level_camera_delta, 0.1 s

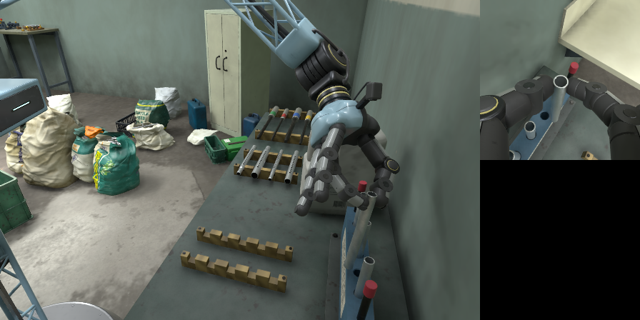R 201 281 384, 13 53 -84, -97 -11 -22, 9, tips 0 -17 175, 30 99 175, 0 15 177, -30 103 173. Camera 1364, 0 49 87, 100 0 0

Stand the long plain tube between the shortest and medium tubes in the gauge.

R506502494503515494491t500526487i500500500m500462478r500505497
